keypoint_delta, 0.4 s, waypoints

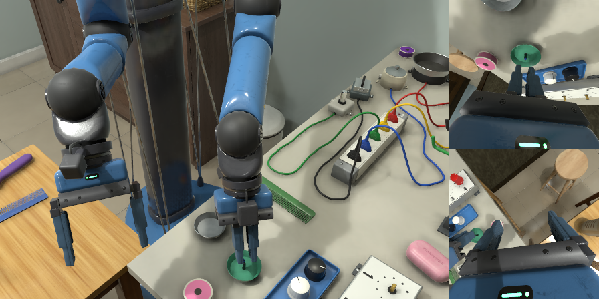R -169 498 352, 17 80 -57, -94 -3 -33, 94. L 43 622 425, 7 91 -42, 98 0 18, 14. Camera 1479, 0 66 75, 100 -1 0

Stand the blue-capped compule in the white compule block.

R500500500 L500526496501499501501499500
